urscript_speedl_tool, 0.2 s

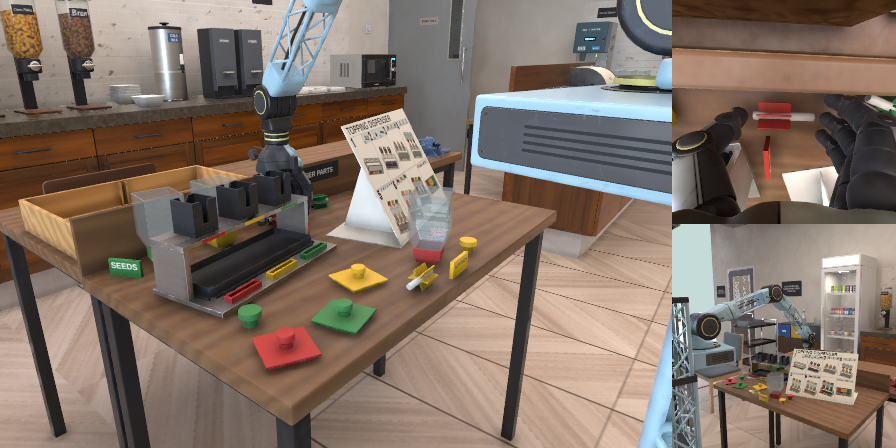R -146 376 1191, 0 100 1, 65 -1 76, 99, tips 0 -62 176, 30 60 178, 0 60 178, -30 60 178. Base. Camera 409, 0 33 95, 100 1 0

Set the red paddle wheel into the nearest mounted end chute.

speedl(in_tool([-0.001, -0.002, 0.021, 0.00, 0.00, 0.00]), a=5)
rq_move(116)
set_thumb([0.000, 0.036, 0.000])
set_index([0.000, -0.035, 0.000])
set_middle([0.000, -0.036, 0.000])
set_ring([0.000, -0.031, 0.000])
set_base([0.000, 0.000, 0.00])
